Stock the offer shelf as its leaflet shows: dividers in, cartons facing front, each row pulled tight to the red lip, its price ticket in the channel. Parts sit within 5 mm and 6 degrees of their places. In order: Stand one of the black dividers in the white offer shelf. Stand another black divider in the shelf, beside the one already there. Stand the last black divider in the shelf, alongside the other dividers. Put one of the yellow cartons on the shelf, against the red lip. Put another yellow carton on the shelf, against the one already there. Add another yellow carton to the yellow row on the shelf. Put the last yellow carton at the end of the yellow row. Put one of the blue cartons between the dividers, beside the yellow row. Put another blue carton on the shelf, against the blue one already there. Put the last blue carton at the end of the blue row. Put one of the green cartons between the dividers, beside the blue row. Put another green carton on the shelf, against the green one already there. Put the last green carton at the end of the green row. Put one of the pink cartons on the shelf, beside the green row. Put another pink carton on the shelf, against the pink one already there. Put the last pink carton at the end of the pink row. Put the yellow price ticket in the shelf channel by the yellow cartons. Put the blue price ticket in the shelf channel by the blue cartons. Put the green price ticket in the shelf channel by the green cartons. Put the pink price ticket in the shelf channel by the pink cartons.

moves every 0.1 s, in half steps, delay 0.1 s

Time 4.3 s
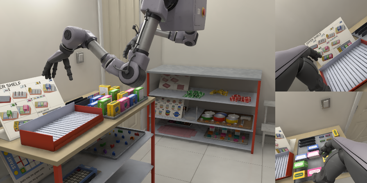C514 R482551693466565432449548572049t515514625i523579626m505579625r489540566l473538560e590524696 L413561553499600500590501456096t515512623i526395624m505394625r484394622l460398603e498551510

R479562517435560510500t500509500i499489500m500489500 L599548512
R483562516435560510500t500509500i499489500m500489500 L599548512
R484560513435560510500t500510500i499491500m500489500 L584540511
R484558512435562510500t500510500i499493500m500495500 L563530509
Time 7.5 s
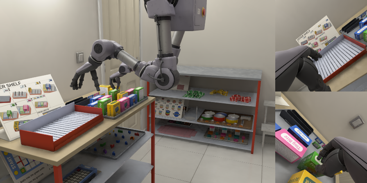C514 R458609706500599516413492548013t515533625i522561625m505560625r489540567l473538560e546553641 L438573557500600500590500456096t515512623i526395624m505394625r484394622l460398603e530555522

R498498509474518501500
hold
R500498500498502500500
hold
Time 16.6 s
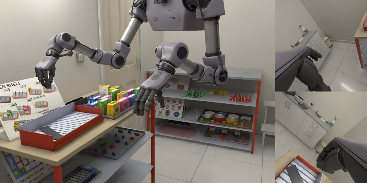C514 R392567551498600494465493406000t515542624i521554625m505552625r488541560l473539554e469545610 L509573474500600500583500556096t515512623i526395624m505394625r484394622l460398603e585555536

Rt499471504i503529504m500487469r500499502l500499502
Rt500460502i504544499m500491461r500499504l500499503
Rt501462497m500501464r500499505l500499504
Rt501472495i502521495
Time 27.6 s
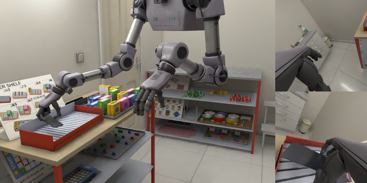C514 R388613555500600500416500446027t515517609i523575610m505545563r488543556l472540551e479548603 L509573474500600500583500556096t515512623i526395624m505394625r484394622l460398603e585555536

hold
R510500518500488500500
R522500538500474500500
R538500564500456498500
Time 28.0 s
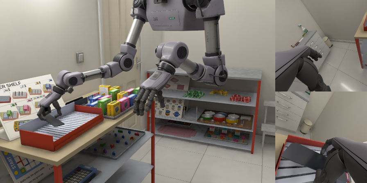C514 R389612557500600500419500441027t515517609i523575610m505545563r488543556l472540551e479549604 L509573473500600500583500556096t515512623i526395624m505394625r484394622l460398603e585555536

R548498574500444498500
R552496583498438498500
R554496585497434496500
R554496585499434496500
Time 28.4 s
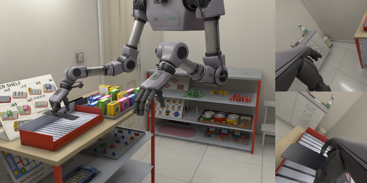C514 R399612573501600500449500414027t515517609i523575610m505545563r488543556l472540551e483553623 L509573474500600500583500556096t515512623i526395624m505394625r484394622l460398603e585555536

R552496583499436496500
R552498585499436494500
R553498587499436494500
R555498587499436494500
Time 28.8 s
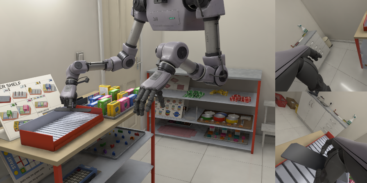C514 R410611591502600501493501400027t515517609i523575610m505545563r488543556l472540551e481550644 L509573474500600500583500556096t515512623i526395624m505394625r484394622l460398603e585555536

R555496587499436496500
R552496585501436496500
R552498585501436496500
R554498585501436496500
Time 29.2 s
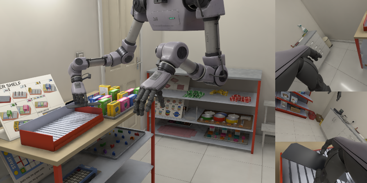C514 R422611609503600503539501408027t515517609i523575610m505545563r488543556l472540551e479544658 L509573474500600500583500556096t515512623i526395624m505394625r484394622l460398603e585555536

R554498585501436496500
R552498585501436496500
R552496585504436497500t502506499
R554496585504436497500
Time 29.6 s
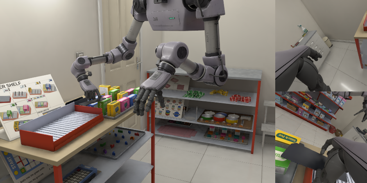C514 R434610629502600505580501440027t515517609i523575610m505545563r488543556l472540551e481539669 L509573474500600500583500556096t515512623i526395624m505394625r484394622l460398603e585555536

R552498581504442497500
R542498565502452498500
R530498547502464498500
R515500523502482500500
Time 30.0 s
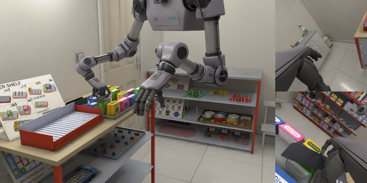C514 R443609643501600506596501472027t516517609i523575610m505545563r488543556l472540551e486536676 L509573474500600500583500556096t515512623i526395624m505394625r484394622l460398603e585555536

R504500509502494500500
hold
hold
B500501499
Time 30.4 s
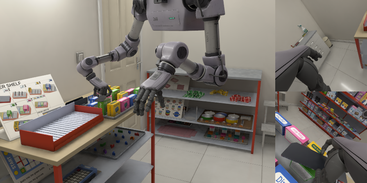C514 R443609644501600507597501475027t516517609i523575610m505545563r488543556l472540551e486536676 L509573474500600500583500556096t515512623i526395624m505394625r484394622l460398603e585555536

B504505491
B510514475
B518524457
B523533444
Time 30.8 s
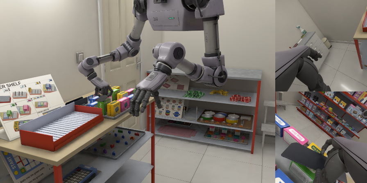C514 R446609645501600507595501470027t516517609i523575610m505545563r488543556l472540551e489536675 L504573471500600500585500552096t515512623i526395624m505394625r484394622l460398603e583555532

B527537436
B529538432
B528536435
B524533443
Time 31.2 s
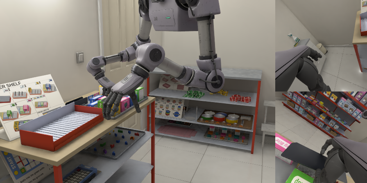C514 R458609643503600507588501452027t516517609i523575610m505545563r488543556l472540551e505536666 L481573462500600500594500535096t515512623i526395624m505394625r484394622l460398603e571555508

B518526455
B511516471
B505506488
hold
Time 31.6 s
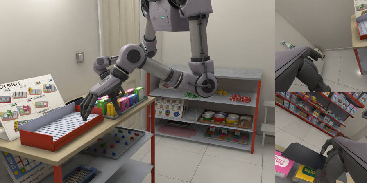C514 R465609641503600506582501442027t516517609i523575610m505545563r488543556l472540551e516536657 L467573459500600500597500524096t515512623i526395624m505394625r484394622l460398603e559555491

hold
hold
hold
R500502500
R498516500
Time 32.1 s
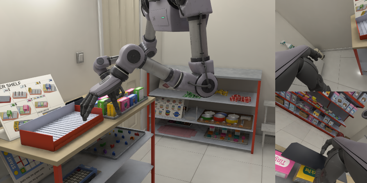C514 R464609642504600507582501442027t516517609i523575610m505545563r488543556l472540551e516536657 L467573459500600500597500524096t515512623i526395624m505394625r484394622l460398603e560555492

R496528501500498498500
R496532499
R498530498500498498500
R500524500
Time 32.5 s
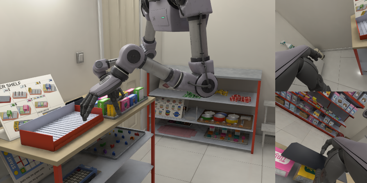C514 R464614642505600506582500443027t516517609i523575610m505545563r488543556l472540551e514540652 L467573459500600500597500524096t515512623i526395624m505394625r484394622l460398603e560555491

R500518500t500505499i500495498
R500510500t500502500i500498500
Rt500499500i500501500
hold
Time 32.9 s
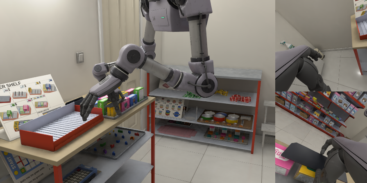C514 R464618642505600506583499444027t515517609i523575610m505545563r488543556l472540551e513542649 L467573459500600500597500524096t515512623i526395624m505394625r484394622l460398603e560555491

Rt500498500i500501500
Rt500498500i500502500
Rt500496502i500504502m500500501r500500501l500500501
Rt500496504i500505504m500499505r500499505l500499504
Rt500497503i500503503m500498507r500497506l501497505
Rm500499507r500498507l501498506
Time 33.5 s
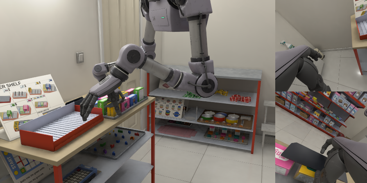C514 R464618642505600506583499444033t515514611i524579612m505544565r488542557l472540552e513542649 L467573459500600500597500524096t515512623i526395624m505394625r484394622l460398603e560555491

Rt500498501m500500506r500499505
Rr500500504l500500503
hold
Rt500497501m500500501
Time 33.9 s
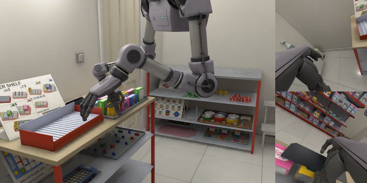C514 R464618642505600506583500444033t515514612i524581614m505543573r489540565l473538559e513542649 L467573459500600500597500524096t515512623i526395624m505394625r484394622l460398603e560555491

Rm500500501l500500501
hold
R500496502
R500490502t500497502
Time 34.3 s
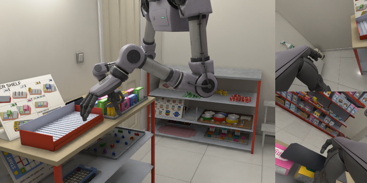C514 R464618642505600506583500444034t515513612i524581614m505543574r489540566l473538559e513542649 L467573459500600500597500524096t515512623i526395624m505394625r484394622l460398603e560555491

R500480500t500499501
R500472498t500501500
R500468500t500502499
R500468502
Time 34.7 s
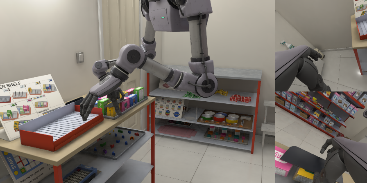C514 R464613642505600506583500444035t515511613i524581614m505543574r489540566l473538560e514540652 L467573459500600500597500524096t515512623i526395624m505394625r484394622l460398603e560555491

R500470502
R500474500
R500484500
hold
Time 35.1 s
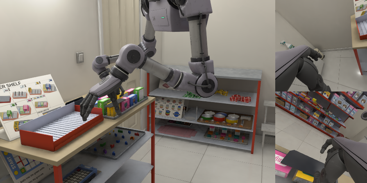C514 R464607642505600506583499444034t515512613i524581614m505543574r489540566l473538560e514536658 L467573459500600500597500524096t515512623i526395624m505394625r484394622l460398603e560555491

R500500500
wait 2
Rt500498502i500503504m500500504
Rt500492509i501511510m500505522
Rt500483511i502519511m500527543
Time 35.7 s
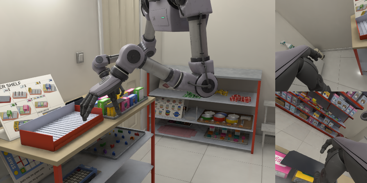C514 R464607642505600506583499444039t515510616i524585619m505543581r489540566l473538560e514536658 L467573459500600500597500524096t515512623i526395624m505394625r484394622l460398603e560555491

Rt500480508i502519506m500552545
Ri501510501m500556527
Ri500505499m500537508
Rt500497499m500517500
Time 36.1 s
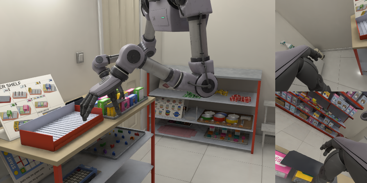C514 R464607642505600506583499444094t515490624i526603625m505596626r489540566l473538560e514536658 L467573459500600500597500524096t515512623i526395624m505394625r484394622l460398603e560555491

hold
Rm500503500
R504502499503500505500t500506501i499494501m500497500
R511504496512496518500t500510501i499490501m500493500
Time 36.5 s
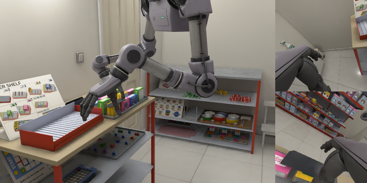C514 R464607642504600507583501444096t515490623i526604625m505605625r489540566l473538560e515535658 L467573459500600500597500524096t515512623i526395624m505394625r484394622l460398603e560555491

R522508489521492532500t500512501i499488501m500489500
R533512483529490549500t500511500i499489500m500489500
R539514480533488562500t500511500i499490500m500489500
R541514479535488568500t500511500i499489500m500489500
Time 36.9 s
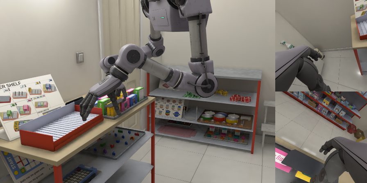C514 R469609640470592525580538453071t515504624i524589625m505592625r489540566l473538560e536535656 L467573459500600500597500524096t515512623i526395624m505394625r484394622l460398603e560555491

R539516482537490570500t500512500i499489500m500489500
R539516484537490570500t500512500i499489500m500489500
R538516486537490568500t500511500i499489500m500489500
R532514489533492561500t500509500i499489500m500489500
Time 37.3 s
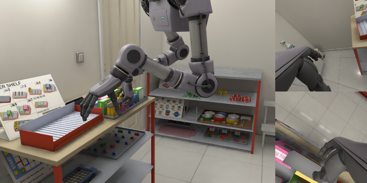C514 R474611637434564539556577470046t515517624i523577626m505580626r489540566l473538560e561537637 L467573459500600500597500524096t515512623i526395624m505394625r484394622l460398603e560555491

R529514490528492555500t500509500i499495500m500489500
R524512487524492548500t500504500i500495500m500494500
R522512487518492539500t500503500i500496500m500494500
R516514487510494529500t500499500i500498500m500499500
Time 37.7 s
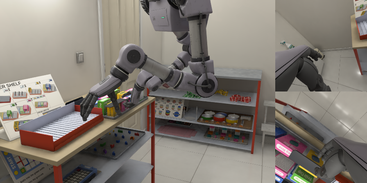C514 R479612636415526545524596489028t515526624i522568626m505568626r489540566l473538560e577532620 L467573459500600500597500524096t515512623i526395624m505394625r484394622l460398603e560555491

R509510494t500505499i500497499m500496499r500500499l500500499
Rt500501500i500499500m500499500r500500501l500499500
R500502500500498500500t500501500i500499500m500499500
Rt500504499i500497499m500498499r500500499l500500499
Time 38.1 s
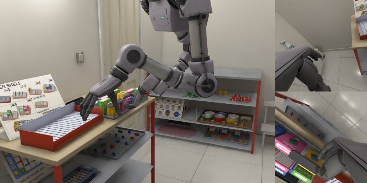C514 R480613635412517544515598492023t515527624i522565625m505565625r489540566l473537559e578531621 L467573459500600500597500524096t515512623i526395624m505394625r484394622l460398603e560555491

Rt500501500i500499500m500499500r500500499l500501500
R493506504i500501500m500501500r500500499
R478518511m500501501r500500501l500500501
R466522515m500501500
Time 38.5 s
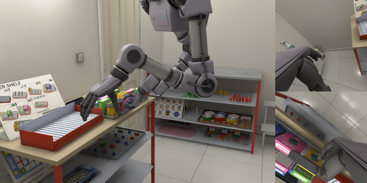C514 R478615635412517543516598492021t515529624i522565625m505565625r489540565l473538559e576532622 L467573459500600500597500524096t515512623i526395624m505394625r484394622l460398603e560555491

R461518518
R467510517
R469508517
R476504511
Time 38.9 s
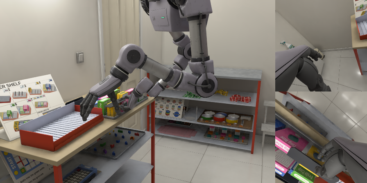C514 R471617639412517543515599492022t515529624i522566625m505565625r489540566l473538560e571536624 L467573459500600500597500524096t515512623i526395624m505394625r484394622l460398603e560555491

R489502506
hold
R500500500
Rt500503500i500497500m500497500
Rt500504500i500496500m500495500
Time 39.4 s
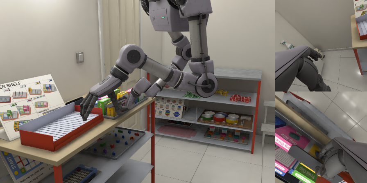C514 R469618640412517543516598492022t515529624i522565625m505565625r489540566l473538560e568537625 L467573459500600500597500524096t515512623i526395624m505394625r484394622l460398603e560555491

Rt500504500i500496500
Rt500504500i500496500m500495500
Rt500504500i500496500m500495500
Ri500496500m500495500
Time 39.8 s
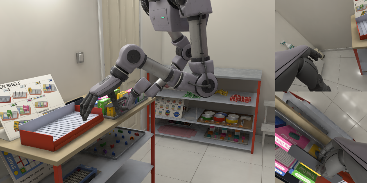C514 R469618640412517543516598492013t515533624i522561625m505560625r489540566l473538560e568537625 L467573459500600500597500524096t515512623i526395624m505394625r484394622l460398603e560555491

Rt500504500i500495500m500495500
Rt500504500i500495500m500495500
Rt500504500i500495500m500495500
Rt500499500i500495500m500499500
